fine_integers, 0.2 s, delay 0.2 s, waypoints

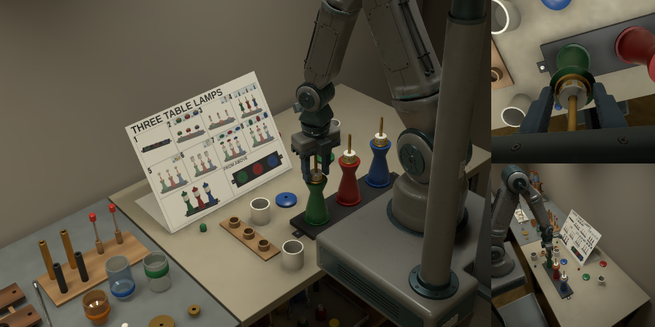R 379 18 941, 0 1 -100, -18 -98 -1, 44. Base. Camera -582 909 1899, 67 -47 -57, -62 -78 -7
37864,1761,94104,-31229,2788,-23,4431,0,0,0

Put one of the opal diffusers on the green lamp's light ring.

37864,1761,97104,-31235,2794,-48,7131,-68,0,9
